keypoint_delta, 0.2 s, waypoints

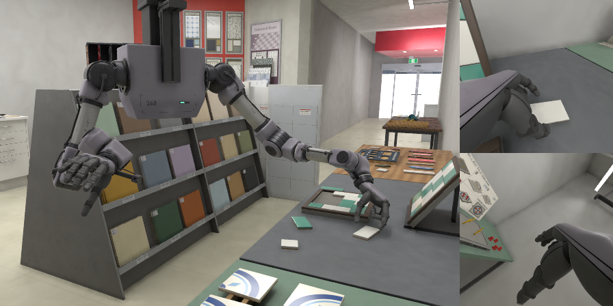R -312 242 772, -23 61 -76, 25 -72 -65, 96, tips 15 -12 123, 26 105 124, 5 106 125, -16 106 122, -40 102 103. L 451 433 1137, -38 82 -43, -81 -8 58, 40, tips 15 -9 124, 24 -83 126, 5 -44 74, -11 -40 66, -27 -38 59. Base. Camera 467, 0 18 98, 100 -1 0

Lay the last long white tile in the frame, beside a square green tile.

R500500500 L495516493504501501496501505t501499500i500503500m500500499r500500499l500500500 B500500500
